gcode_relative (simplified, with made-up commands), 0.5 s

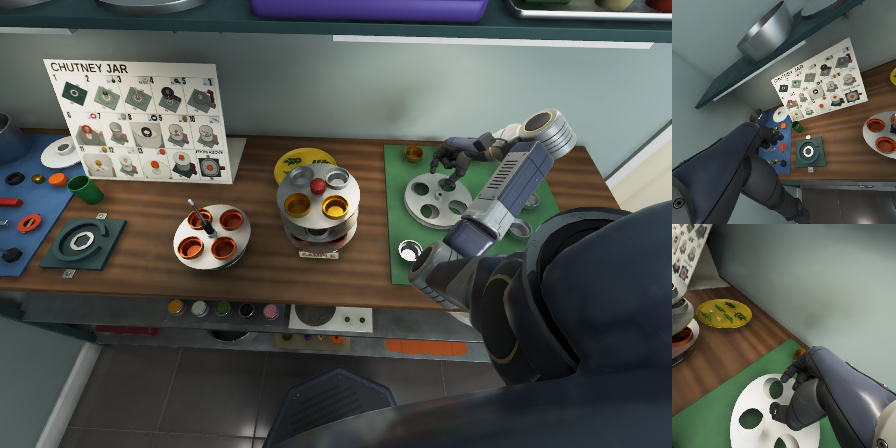R 453 -444 114, 1 32 -95, 100 -3 0, 19, tips 15 23 125, 15 71 126, 6 44 74, -10 40 66, -21 39 60. L 485 366 394, 0 0 -100, -100 0 0, 96, tips 15 12 123, 21 -106 124, 4 -106 125, -13 -107 122, -28 -104 102. Base. Head -22 57. Camera 98 -27 656, 50 -21 -84, -38 -92 0

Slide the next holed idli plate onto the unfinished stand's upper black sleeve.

T1 G91 G1 X-6.7 Y-19.4 Z-42.0 A-0.1 B0.3 C-1.3 S18.9
T2 G91 G1 X0.0 Y-0.4 Z0.1
